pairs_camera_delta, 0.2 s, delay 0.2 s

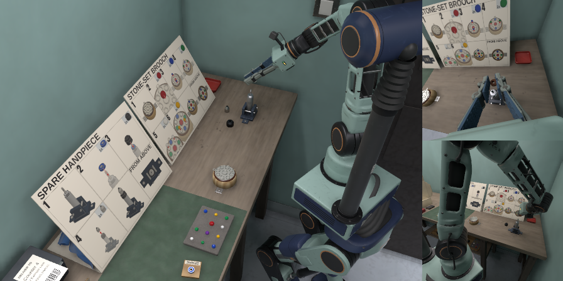R 146 -235 1550, -74 44 51, 9 -69 72, 17. Camera 1914, 0 -73 -69

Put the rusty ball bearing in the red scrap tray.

position x=-64 y=-56 z=+59 rotation rx=+0.0 ry=+5.5 rz=+4.8 grip=-6
